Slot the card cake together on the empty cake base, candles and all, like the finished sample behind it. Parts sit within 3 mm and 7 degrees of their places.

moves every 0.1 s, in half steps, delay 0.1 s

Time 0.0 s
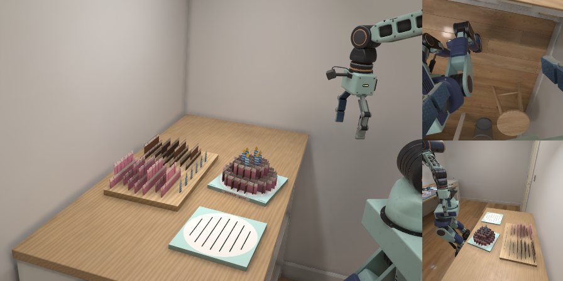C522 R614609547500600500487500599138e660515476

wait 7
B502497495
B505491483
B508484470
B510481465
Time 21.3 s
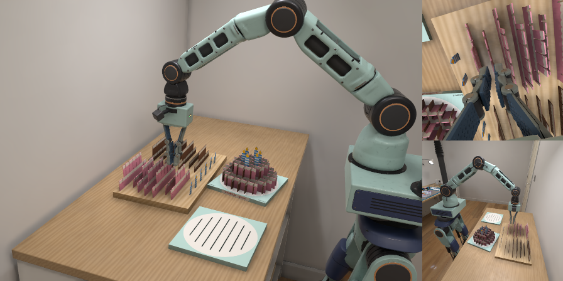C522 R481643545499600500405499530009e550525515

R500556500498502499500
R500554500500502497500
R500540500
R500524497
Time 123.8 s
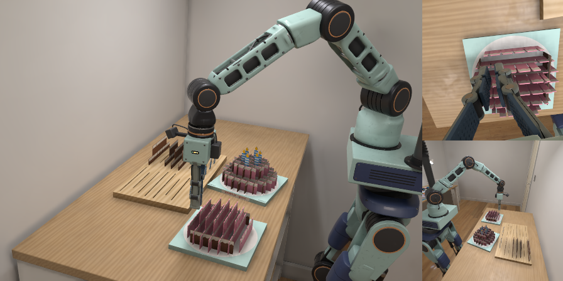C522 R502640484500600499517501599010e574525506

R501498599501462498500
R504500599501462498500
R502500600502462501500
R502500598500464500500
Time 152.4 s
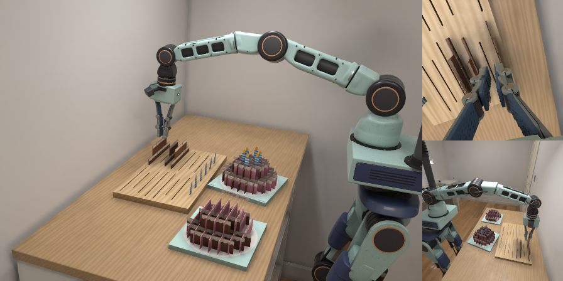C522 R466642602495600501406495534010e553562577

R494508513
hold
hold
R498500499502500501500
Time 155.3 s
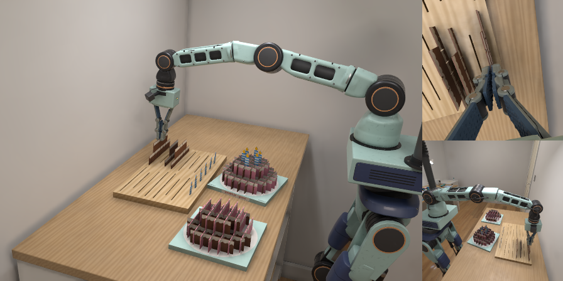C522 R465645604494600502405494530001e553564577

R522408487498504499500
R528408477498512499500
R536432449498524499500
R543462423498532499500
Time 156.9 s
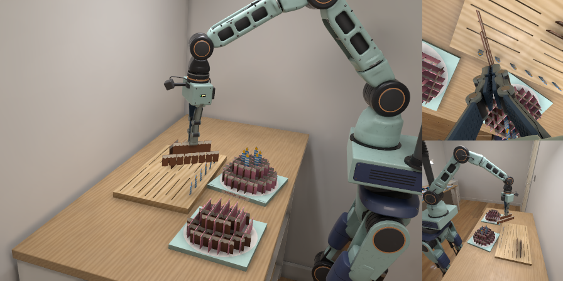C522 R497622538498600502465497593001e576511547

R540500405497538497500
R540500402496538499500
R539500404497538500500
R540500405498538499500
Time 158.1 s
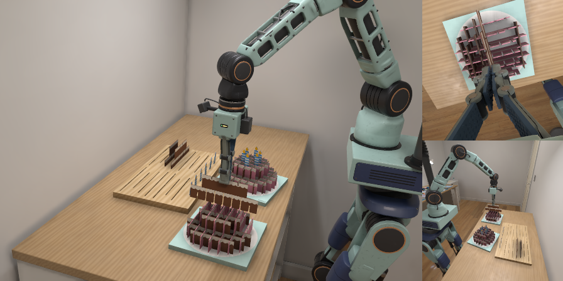C522 R520625486500600500535500594001e586507521

hold
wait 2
R499504502501500498500
R499510502
R497512500
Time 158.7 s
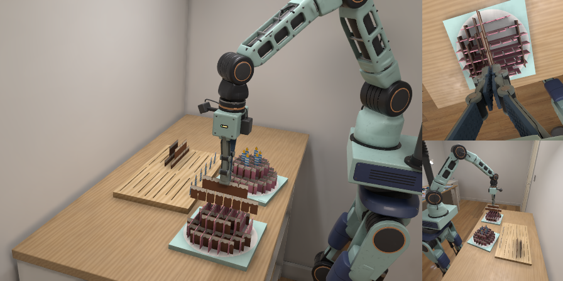C522 R520625486501600500535500594001e586508521

R499510502
R500510500
R500512500
R500512500
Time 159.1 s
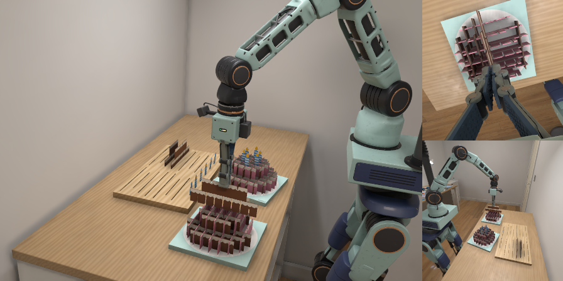C522 R520627486501600500535500594001e584509520

R500512500
R500510500
R500510500
R500510500
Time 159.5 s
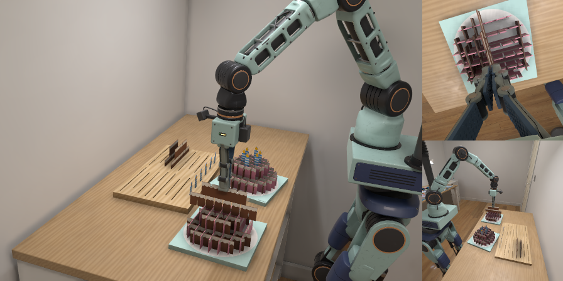C522 R520630486501600500535500594001e583510519

R500512500
R500512500
R500512500
R500510500
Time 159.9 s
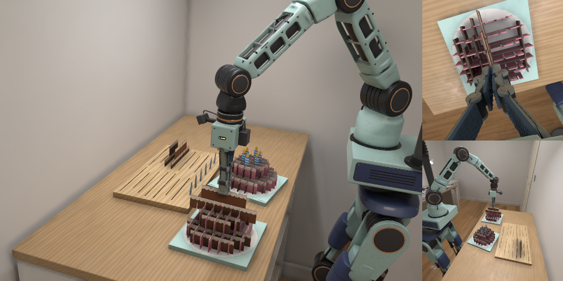C522 R520632486501600500535500594001e582510519

R500510500
R500510500
R500512500
R500512500
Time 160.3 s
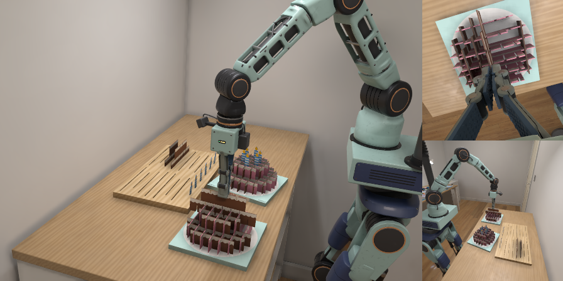C522 R520635486501600500535500594001e581511519

R500510500
R500510500
R501512498
R501512498
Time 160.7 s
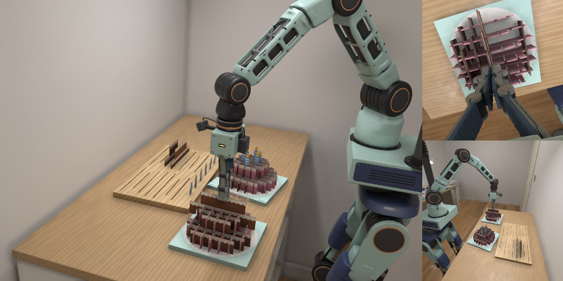C522 R520637486501600500535500594001e581512518

R500510500
R499510502
R500510500
R500510500
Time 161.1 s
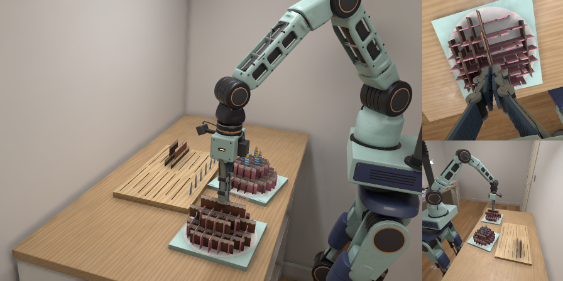C522 R520640486501600500535499594001e580513518

R500512500
R500512500
R500512500
R500510500
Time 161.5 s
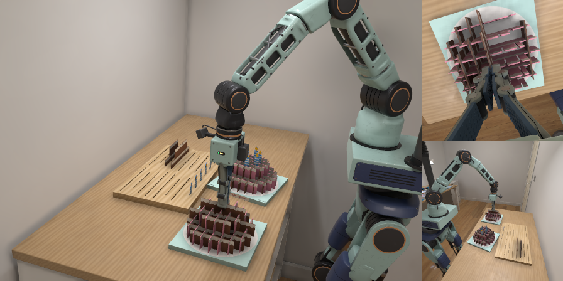C522 R520642486501600500535500594001e579514517

R500510500
hold
hold
hold
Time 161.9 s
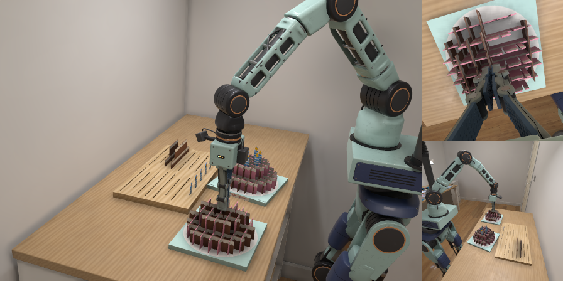C522 R520644486501600500535500594001e578515517

R500500500500500500510
R500500500500500500504
hold
R500496500
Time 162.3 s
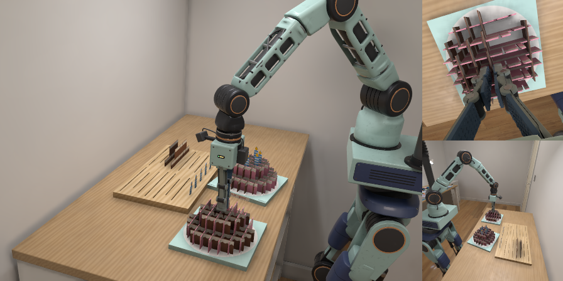C522 R520644486501600500535500594010e578515517

R500490500
R502486501
R502486501
R502492507
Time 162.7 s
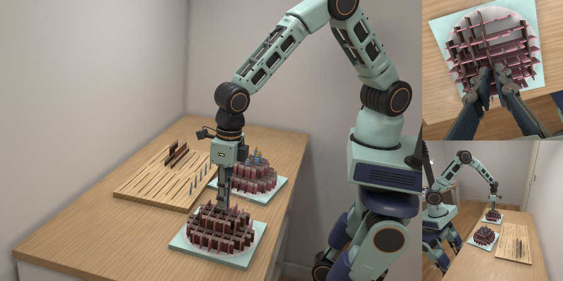C522 R520642486501600500535500594010e579514517

R505500512
R505506512
R502512507
R500516503
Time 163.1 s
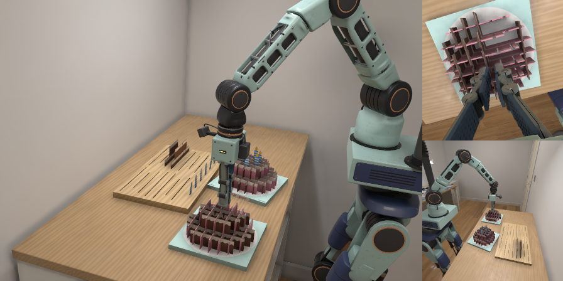C522 R521642488501600500535500594010e579513518

R500516500
R500512500
hold
hold
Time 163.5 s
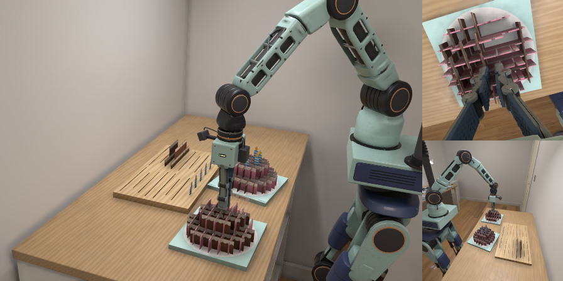C522 R521644488501600500535500594010e578514518

R499496504500496500500
R495486514500492500500
R487476539500482500500
R480476565501472498500
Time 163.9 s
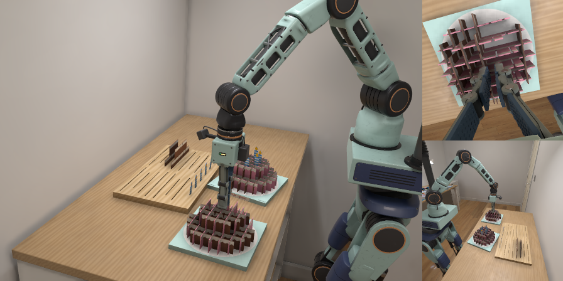C522 R520642491501600500531500595010e579513521

R473484583501466498500
R469492590500462500500
R469498593500462500500
R471500591500462500500
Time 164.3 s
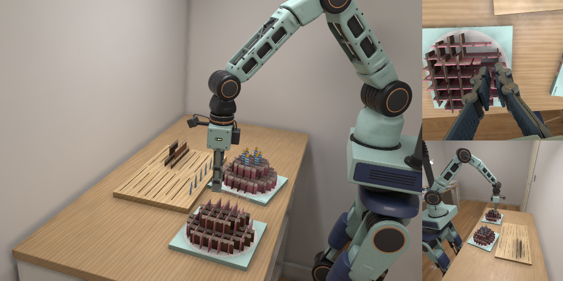C522 R514639509501600500505500600010e576512532

R471500591500462500500
R471500594501462498500
R470500596501462498500
R469500590500462500500
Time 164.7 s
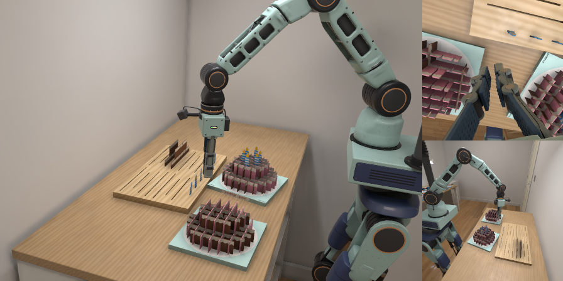C522 R508639526501600500480500598010e574513541

R469500593502460501500
R471500591502462501500
R469500590500462500500
R471500591500462500500
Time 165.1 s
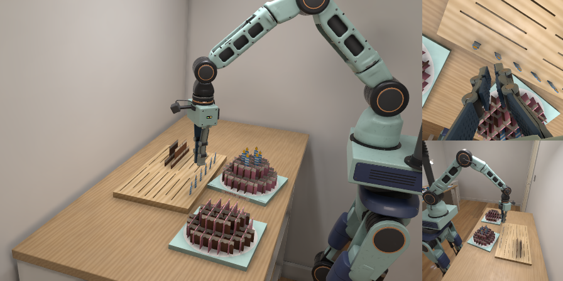C522 R501639546501600501452500588010e571516553

R470500596502462501500
R471500591500462500500
R469500590500462500500
R471502591502462501500
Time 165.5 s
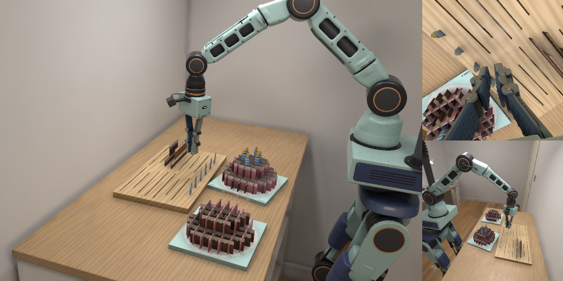C522 R495639566501600500429500570010e569522565

R471502594502462501500
R471506591500462500500
R470512586500464500500
R475518574502468501500
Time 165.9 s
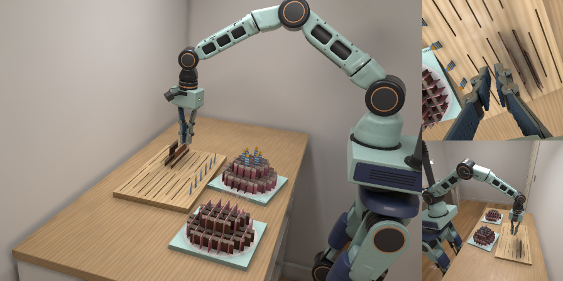C522 R488640586501600500412501547010e566530576

R482518554502476501500
R489516530502486501500
R495508512502494501500
hold
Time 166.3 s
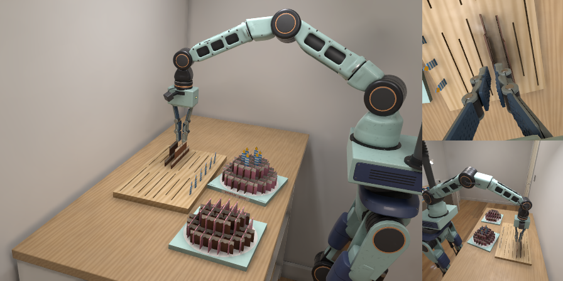C522 R484644598500600500405500530010e563539582

hold
hold
R498504499
R498510499
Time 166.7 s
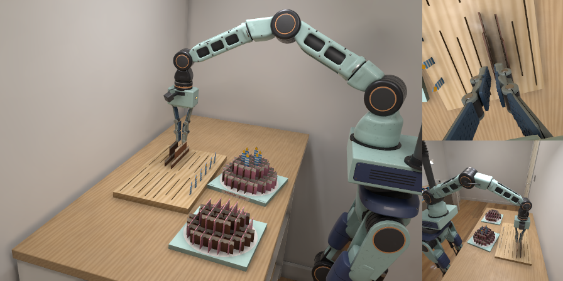C522 R484644598500600501405500530010e564539582

R498518499
R500524500497500500500
R500520500
R500512500
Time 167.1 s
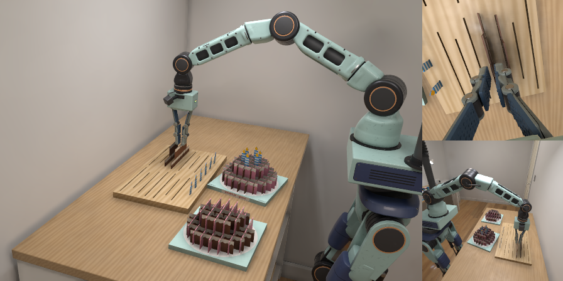C522 R484647598500600500405500530010e563541583

R501506498
hold
hold
hold
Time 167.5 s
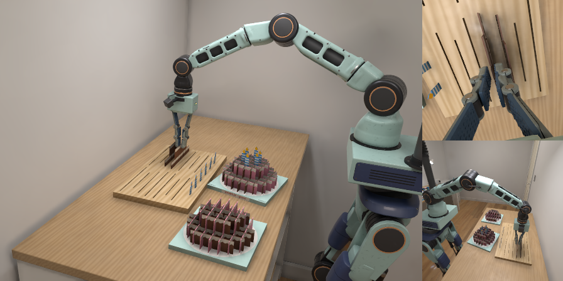C522 R484649598500600499405500530010e562542583

R500500500500500500490
hold
hold
hold
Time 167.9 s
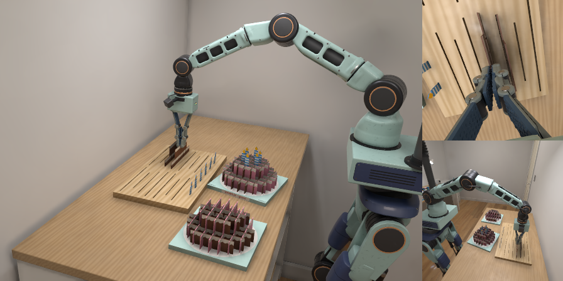C522 R484649598500600499405500530001e562542583

hold
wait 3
R500488500
R500470500
R500442500
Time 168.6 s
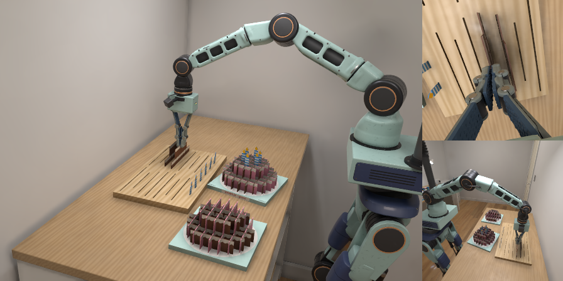C522 R484648598500600499405500530001e563541583

R501422498
R504408493500504500500
R506408481500512500500
R515434455500522500500
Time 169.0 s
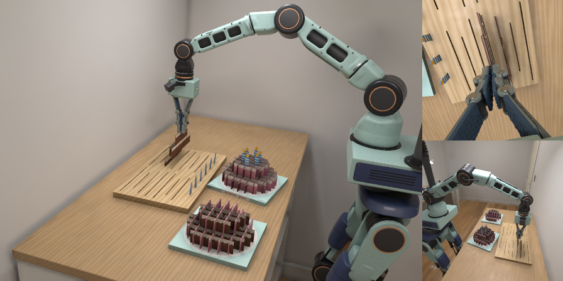C522 R484633597500600499405500531001e566534581

R525466429498532499500
R530484414500536497500
R530492412501538498500
R530498412500538500500
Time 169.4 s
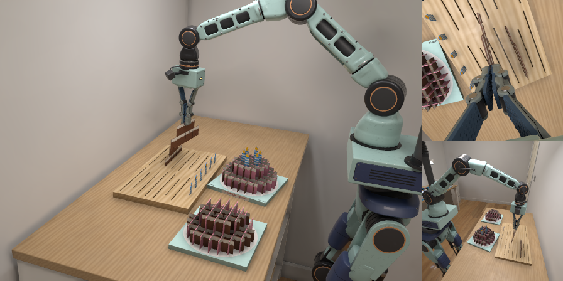C522 R489623584500600500414500551001e571522574

R531500413497538500500
R531500413497538500500
R531500413500538500500
R531498410500536500500
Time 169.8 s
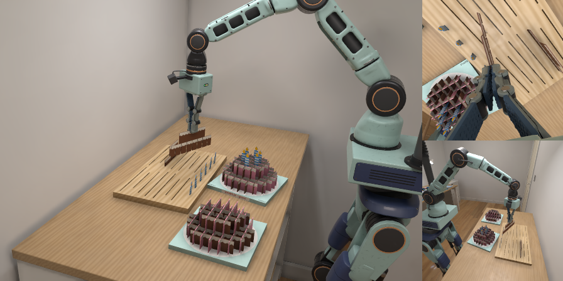C522 R496623565499600500432500573001e576514564

R530498412498536499500
R531500413498538499500
R531502413498538499500
R530500412500538500500
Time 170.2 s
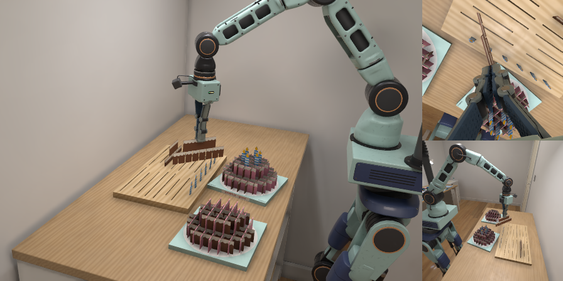C522 R503622546500600500455500589001e579509553

R531500410500538500500
R531498413498536499500
R530500414498536499500
R528500413497538500500
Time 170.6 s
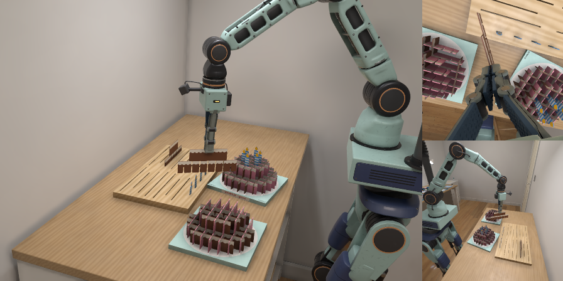C522 R509622527500600500482500598001e583506543

R530502412499538502500
R532502411500538500500
R531502413498536499500
R529504419498534499500
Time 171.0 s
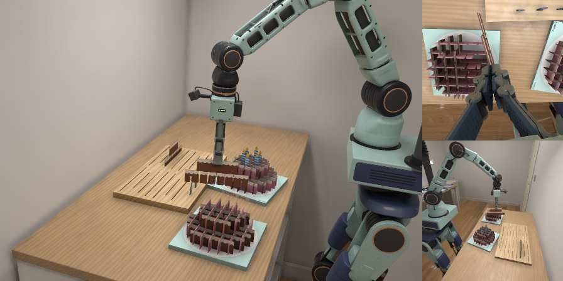C522 R516623508500600500510500600001e585504534

R525508429500532500500
R518510446499524502500
R511510470497514500500
R505506488498506499500
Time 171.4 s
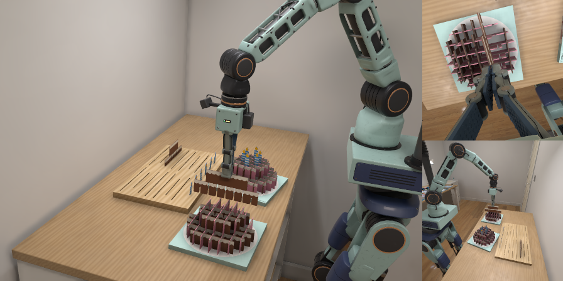C522 R522624493500600501532499595001e587505527

hold
hold
hold
R499502502
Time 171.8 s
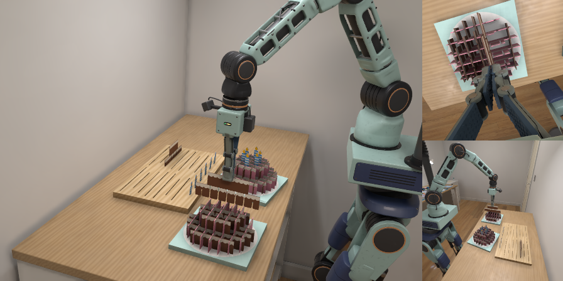C522 R522625491500600500535500594001e587505526

R499506502
R499510502
R499512502
R500512500
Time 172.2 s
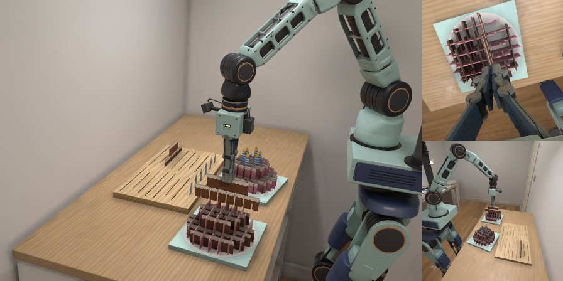C522 R522626492500600500535500594001e586506526

R500510500
R500510500
R500510500
R500512500
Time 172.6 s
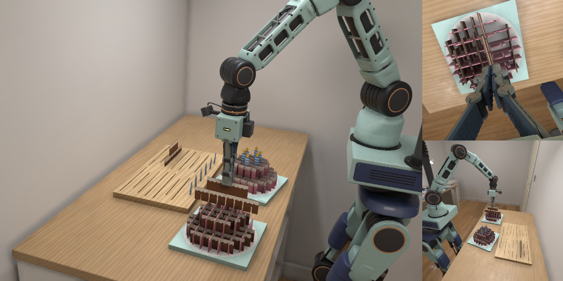C522 R522629492500600500535500594001e585507525

R500512500
R500510500
R500510500
R500510500
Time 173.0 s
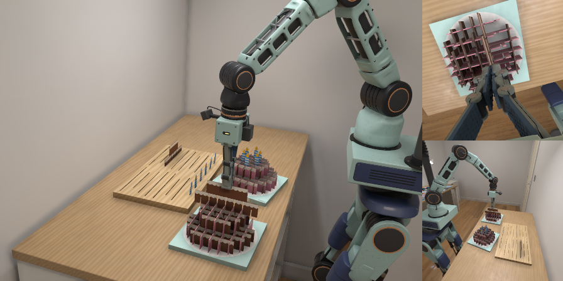C522 R522631492500600500535500594001e584508525

R500510500
R500510500
R500512500
R501512498
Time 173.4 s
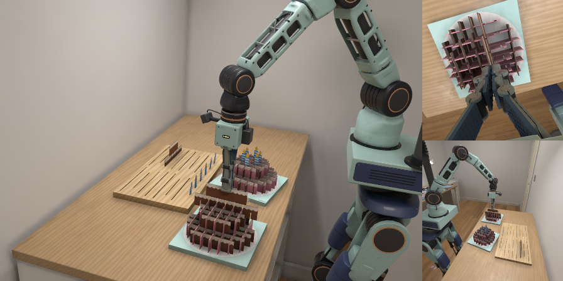C522 R522634492500600500535500594001e582509524

R501510498
R500510500
R500512500
R500512500
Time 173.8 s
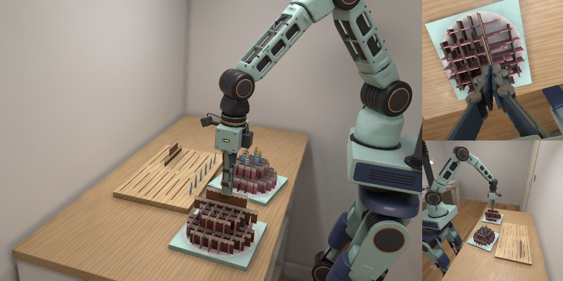C522 R522636492500600500535500594001e582509524

R500510500
R500510500
R500512500
R500512500
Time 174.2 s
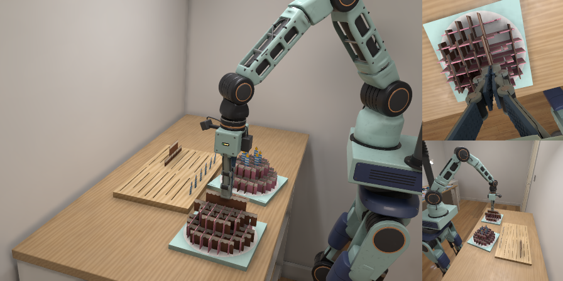C522 R522638492500600500535500594001e581510523

R500510500
R500510500
R500510500
R500510500
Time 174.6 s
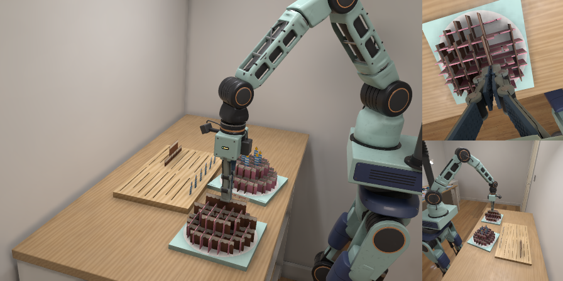C522 R522641492500600500535500594001e579512523

R500510500
R500512500
R500512500
R500508500
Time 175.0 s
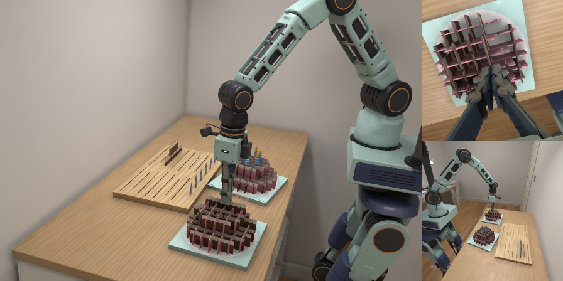C522 R522643492500600500535500594001e578512522

R500504500
hold
hold
hold
R500498500500500500510
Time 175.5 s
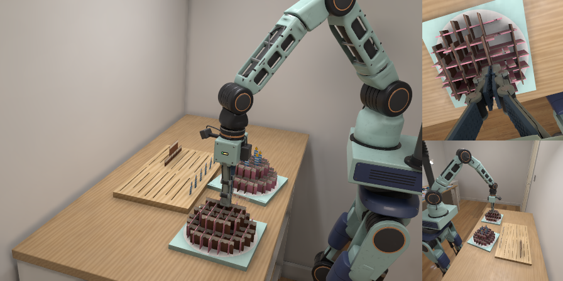C522 R522644492500600500535500594001e578513522

R500498500500500500504
R500496500
R500490500
R500486500
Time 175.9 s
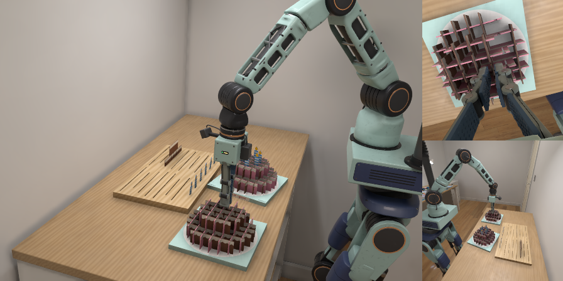C522 R522643492500600500535500594010e578513522

R502488501
R502492507
R505498512
R505504512
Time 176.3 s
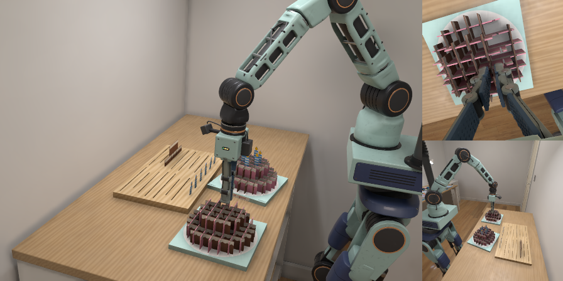C522 R522641493500600500535500594010e579511523

R502512507
R500516503
R500516500
R500510500
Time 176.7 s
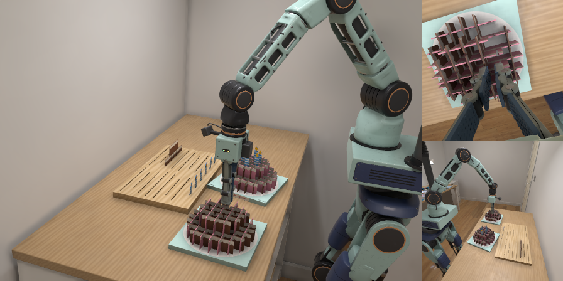C522 R523644494500600500535500594010e579512523

R500506500
hold
hold
R499494504500496500500
R495484514500492500500
